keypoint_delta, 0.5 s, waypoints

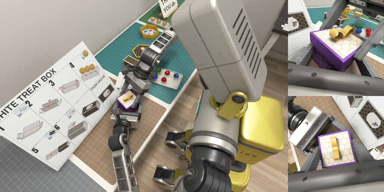R -79 649 428, -45 79 -42, -65 2 76, 75. L -79 690 430, 12 26 96, 99 0 -13, 97. Base. Camera 721, -1 83 56, 100 2 0

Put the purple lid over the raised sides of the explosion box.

R500505499496500504502500497 L500500500496501501505501499 B500500500
